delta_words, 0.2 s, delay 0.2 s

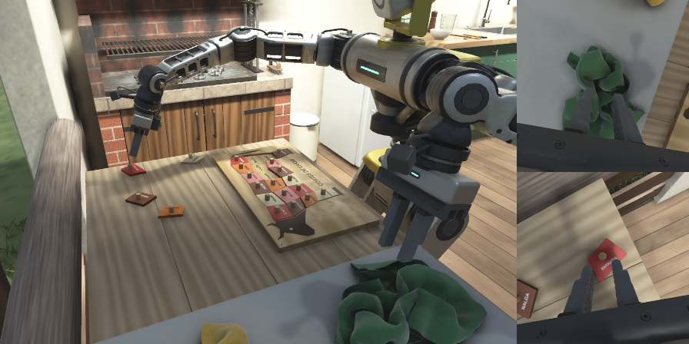R -348 428 949, -37 93 -6, -16 0 99, 25. L 187 325 400, -22 97 -11, -44 0 90, 25. Base. Camera 498, 0 47 88, 100 0 0

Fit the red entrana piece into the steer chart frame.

R left 9 down 25 near 2 cw 1 L right 0 B500500500
